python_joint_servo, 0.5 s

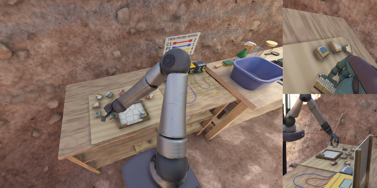R joints 23 46 49 121 55 -22 -86, 477 181 84, 0 0 -100, 85 52 0, 24, tips 15 19 124, 15 72 125, 6 45 63, -10 42 56, -22 42 51. Torso joints 740. Base. Camera 16 128 783, 62 -23 -75, -34 -94 0
arm.servo_j([0.404, 0.807, 0.864, 2.112, 0.964, -0.381, -1.495])
arm.gripper.move(0.024)
arm.move_thumb(0.015, 0.019, 0.124)
arm.move_index(0.015, 0.072, 0.125)
arm.move_middle(0.006, 0.045, 0.063)
arm.move_ring(-0.010, 0.042, 0.056)
arm.move_little(-0.022, 0.042, 0.051)
torso.move(0.740)
base.move(0.000, 0.000, 0.000)

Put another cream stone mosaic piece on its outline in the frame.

arm.servo_j([0.589, 0.734, 0.529, 1.903, 0.583, 0.555, -1.928])
arm.gripper.move(0.009)
arm.move_thumb(0.016, 0.038, 0.120)
arm.move_index(0.017, 0.053, 0.120)
arm.move_ring(-0.010, 0.043, 0.055)
arm.move_little(-0.021, 0.041, 0.051)
